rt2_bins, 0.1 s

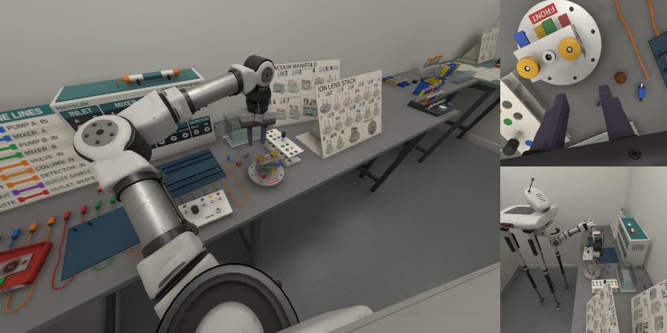R 704 -169 146, 0 0 -100, 4 100 0, 34. Base. Camera 248 -21 506, 67 -18 -71, -26 -96 0

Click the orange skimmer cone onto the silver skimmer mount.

0 133 134 127 128 128 158 177 128 128 128
